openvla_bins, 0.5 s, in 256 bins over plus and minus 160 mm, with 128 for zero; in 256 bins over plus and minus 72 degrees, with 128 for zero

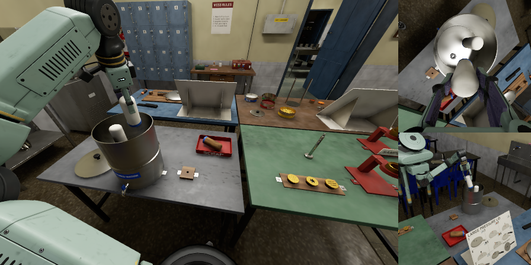R -250 -101 466, -15 58 80, -59 -70 40, 48. Base. Camera 608, 0 -79 -61

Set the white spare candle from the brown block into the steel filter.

121 175 177 104 123 102 82 128 128 128
